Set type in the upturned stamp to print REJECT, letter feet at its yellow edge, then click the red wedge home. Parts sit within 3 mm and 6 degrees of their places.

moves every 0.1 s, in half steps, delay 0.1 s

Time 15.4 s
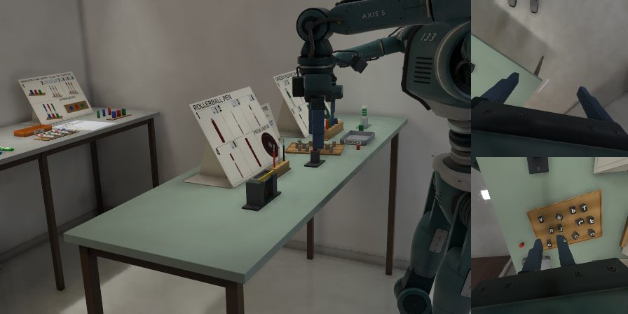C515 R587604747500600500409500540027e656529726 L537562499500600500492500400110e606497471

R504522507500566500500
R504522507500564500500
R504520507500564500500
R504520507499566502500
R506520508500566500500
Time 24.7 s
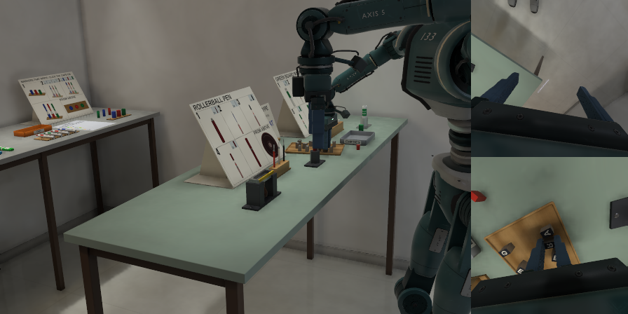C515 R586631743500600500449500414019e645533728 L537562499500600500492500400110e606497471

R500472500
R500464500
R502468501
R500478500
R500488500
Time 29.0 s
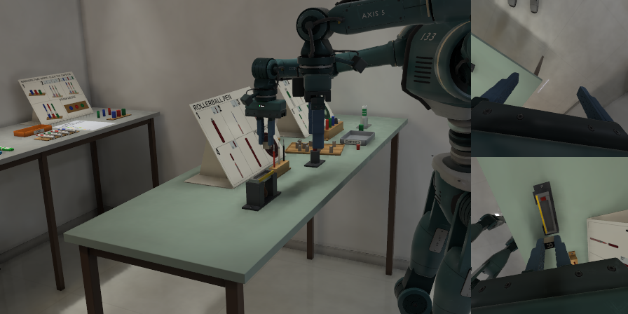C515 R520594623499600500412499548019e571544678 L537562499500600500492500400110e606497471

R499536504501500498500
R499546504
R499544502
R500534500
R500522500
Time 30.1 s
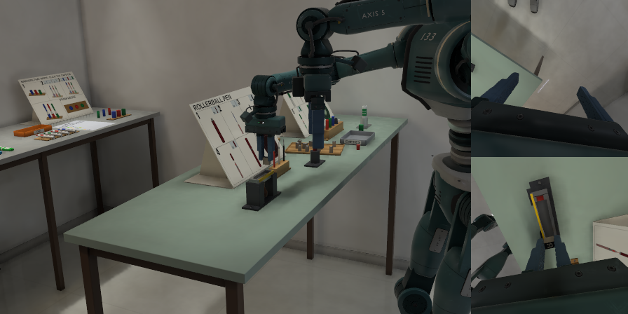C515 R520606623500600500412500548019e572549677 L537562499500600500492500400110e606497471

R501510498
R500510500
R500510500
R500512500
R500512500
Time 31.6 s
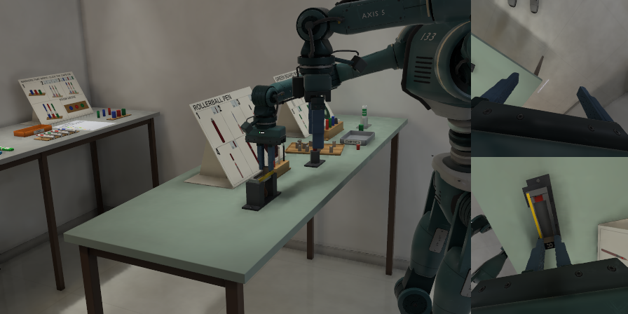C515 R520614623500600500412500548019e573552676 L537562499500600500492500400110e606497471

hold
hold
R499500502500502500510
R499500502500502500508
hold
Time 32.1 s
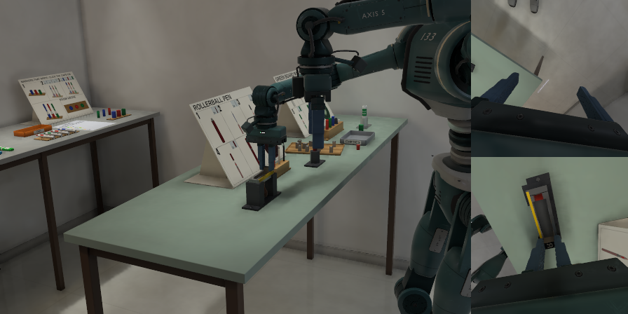C515 R520614624500600500412500548022e573553677 L537562499500600500492500400110e606497471

hold
R501498498
R501490498
R501482502
R504476514
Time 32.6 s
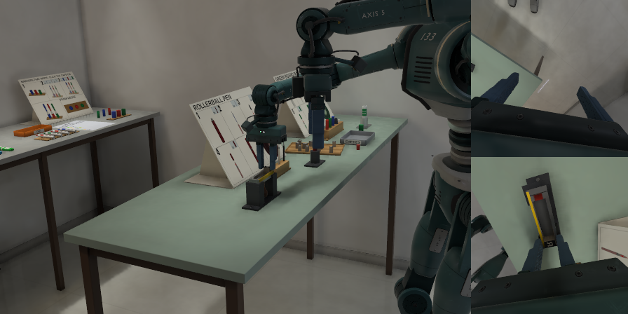C515 R520613624500600500413500548027e573552677 L537562499500600500492500400110e606497471

R508474529
R514472552500504500500
R521470571500508500500
R526464591500510500500
R530460604500512500500
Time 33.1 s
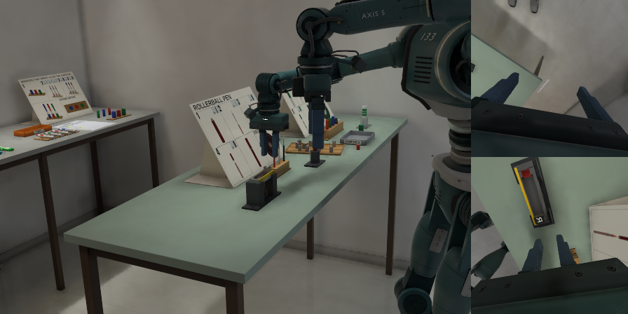C515 R524605636500600500414500552027e577549687 L537562499500600500492500400110e606497471

R536464614500512500500
R539470617501512498500
R541480620501512498500
R541490620501514498500
R542500620500514500500
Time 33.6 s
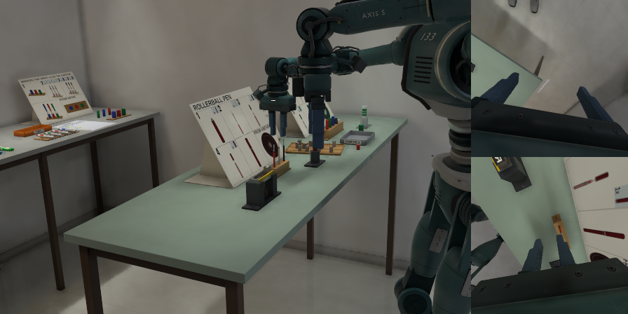C515 R533597667500600500421500561027e593544708 L537562499500600500492500400110e606497471

R545506619500512500500
R545514617500512500500
R546520615501512498500
R550524614501514498500
R555528612500514500500
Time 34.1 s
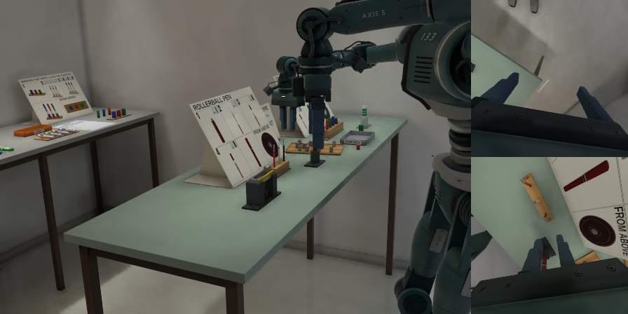C515 R545600698500600500428501570027e614541721 L537562499500600500492500400110e606497471

R558534608500514500500
R561540605500512500500
R566544598500512500500
R569548593500512500500
R571550587502512501500
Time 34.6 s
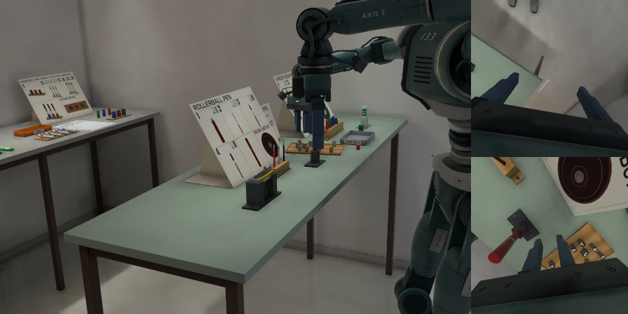C515 R561610726500600499437501578027e632537727 L537562499500600500492500400110e606497471

R567550579502512501500
R557544568500510500500
R547536555500508500500
R531528536
R519522522
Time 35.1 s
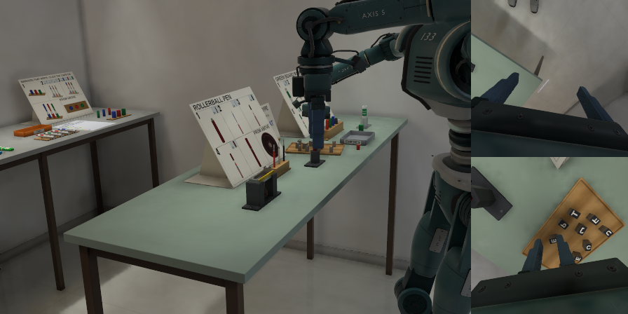C515 R576622744500600500445500583027e642534728 L537562499500600500492500400110e606497471

R507516510
R501512502
hold
hold
hold
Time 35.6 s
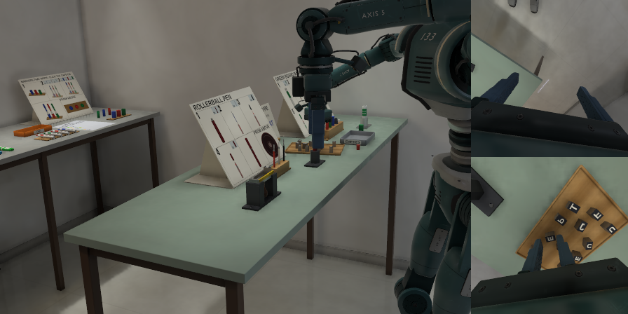C515 R578625746500600500445500583027e642535727 L537562499500600500492500400110e606497471

R498504499
R496510499
R496512499501498498500
R498512499
R500516500500500500500
R500520500
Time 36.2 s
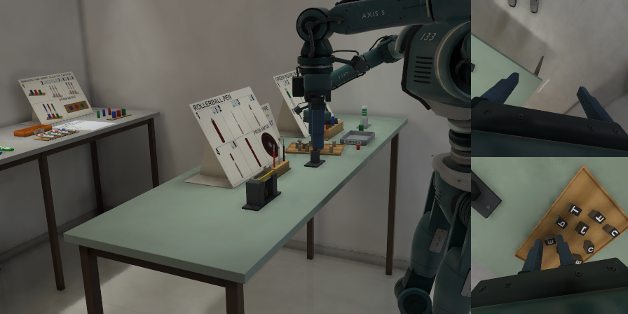C515 R577628746501600500444500583027e640536727 L537562499500600500492500400110e606497471

R500520500
R500514500
hold
R500502500
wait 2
R500500500500500500473
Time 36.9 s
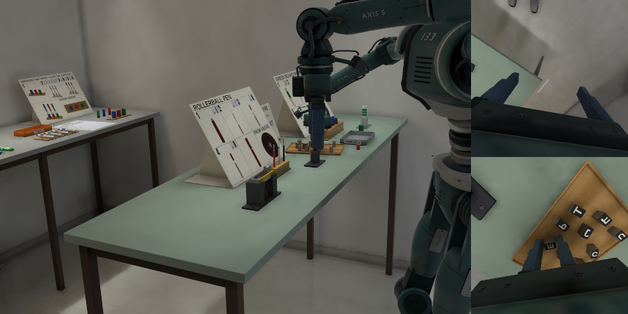C515 R577631746500600500444500583027e639538727 L537562499500600500492500400110e606497471

hold
hold
hold
R500498500
R500490500
R498480499
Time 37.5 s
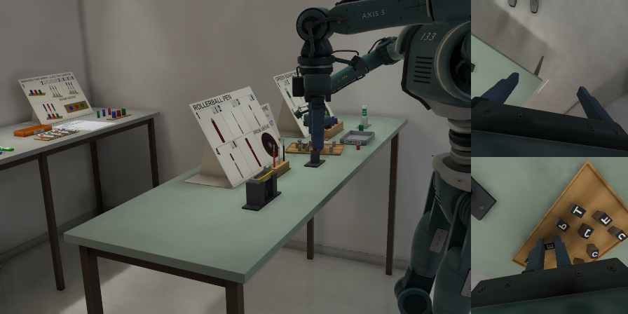C515 R577631746500600500444500583019e639538727 L537562499500600500492500400110e606497471

R498470499
R500466500
R502470501
R500478500
R500488500
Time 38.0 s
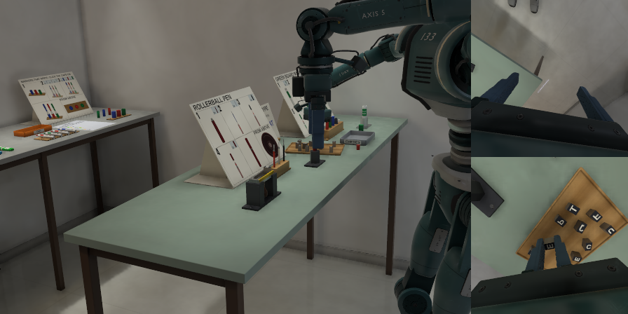C515 R577624746500600500444500583019e641535727 L537562499500600500492500400110e606497471

hold
hold
hold
R497494495
R491488489
R480480476500498500500
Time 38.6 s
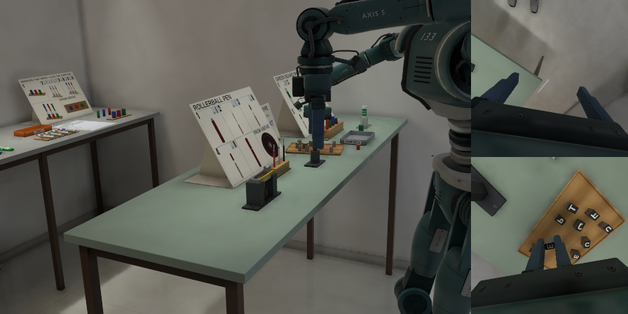C515 R577622745500600500444500583019e642534728 L537562499500600500492500400110e606497471

R470474460500494500500
R458462442500492500500
R448454429500490500500
R440448418500490500500
R437446413500488500500e455506497
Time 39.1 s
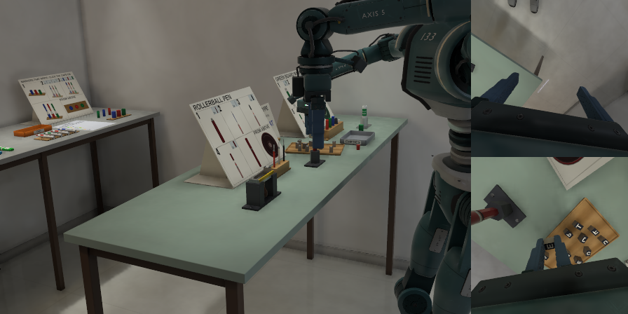C515 R568614733500600500440500580019e639535727 L537562499500600500492500400110e606497471

R435448407500488500500
R436452403500488500500
R437462399498488499500
R438468397498488499500
R440474396500488500500
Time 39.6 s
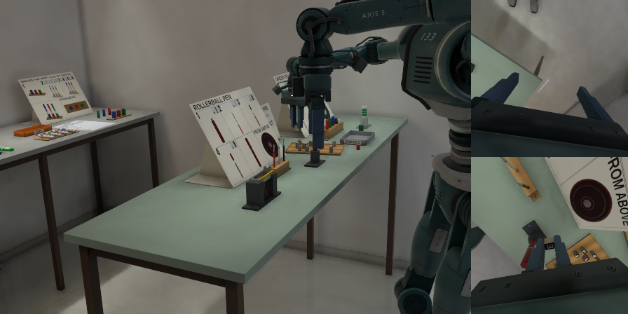C515 R553602711500600500432500574019e624538725 L537562499500600500492500400110e606497471

R441476394500488500500
R442482390500488500500
R445488388499488502500
R447494387499488502500
R450498386498488499500
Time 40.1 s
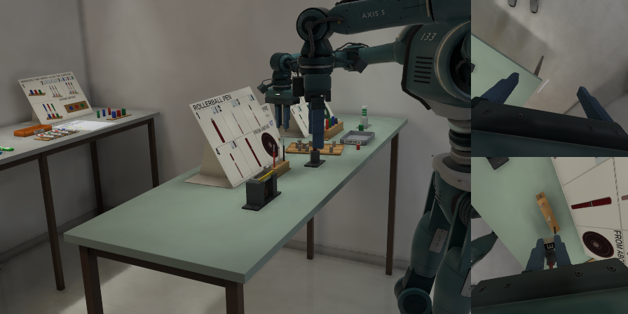C515 R536596680500600500424500565019e602542715 L537562499500600500492500400110e606497471

R452504384500488500500e421504434
R456510383500488500500
R461514381499486502500
R467522382499488502500
R472526388500488500500
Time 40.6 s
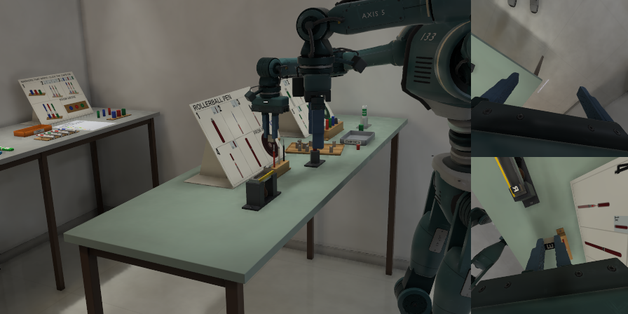C515 R525596652501600500418500557019e582545697 L537562499500600500492500400110e606497471

R475528397498490499500
R481524413498492499500
R484520431499494502500
R490516454
R493516473500498500500
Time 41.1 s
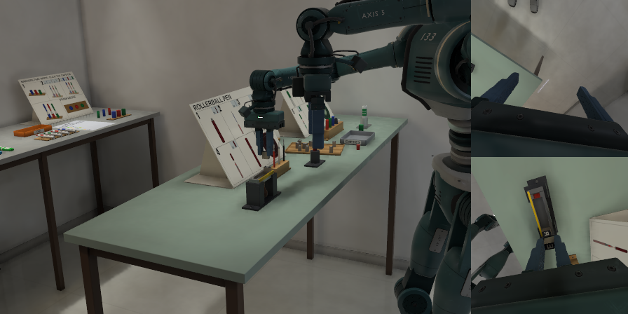C515 R519603626501600500413501549019e572548677 L537562499500600500492500400110e606497471

R497514489
R499510498
R500506500
hold
hold
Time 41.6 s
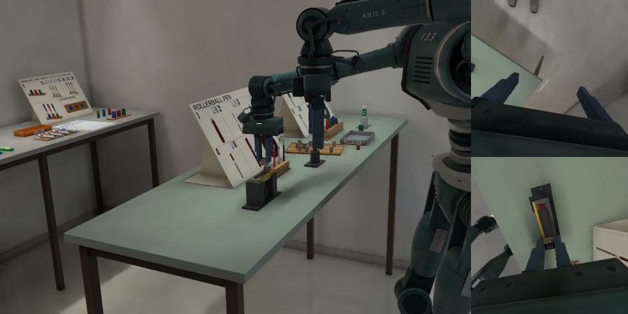C515 R518606621500600500412500548019e571549673 L537562499500600500492500400110e606497471

hold
R502502501
R502506501
R502508501
R500510500
R500510500
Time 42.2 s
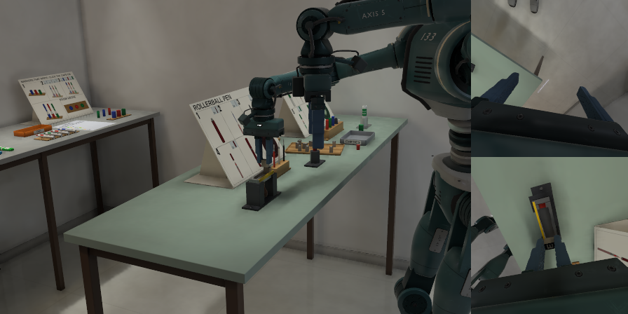C515 R518608621500600500412500548019e571549673 L537562499500600500492500400110e606497471

R500510500499500502500
R500510500
R500512500
R499512502
R500510500
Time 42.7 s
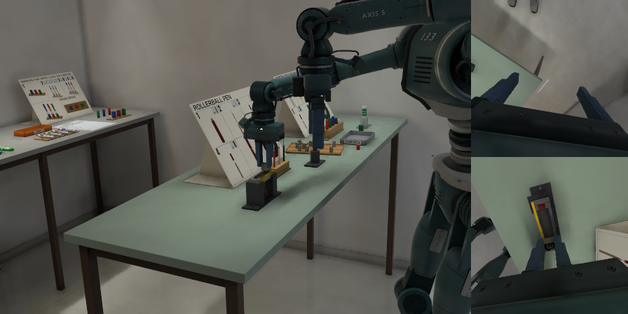C515 R518611621500600500412500548019e572551674 L537562499500600500492500400110e606497471

R500508500
R500510500
R500510500
R500510500
R500508500
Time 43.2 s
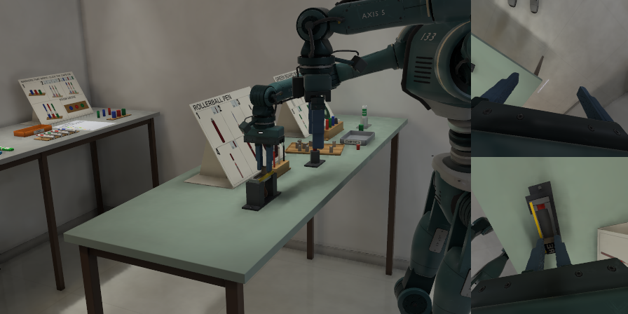C515 R518613621500600500412500548019e572552673 L537562499500600500492500400110e606497471

R501504502
hold
hold
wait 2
R501500502501500498510
R501500502501500498507
